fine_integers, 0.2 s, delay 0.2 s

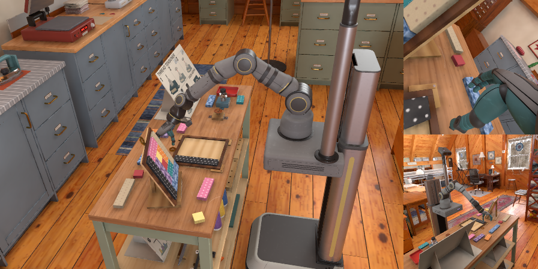R 615 108 852, 2 1 -100, 81 58 3, 64, tips 13 1 104, 18 77 105, 3 78 105. Base. Camera 103 1377 1796, 22 -81 -55, -97 -23 -5
61477,10777,85206,14272,27832,359,6352,1300,120,10443,1821,7680,10502,337,7784,10532,0,0,0

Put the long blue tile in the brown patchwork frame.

67532,10196,84504,18934,24926,82,6385,1308,62,10443,1819,7701,10500,339,7805,10533,-2,-14,0
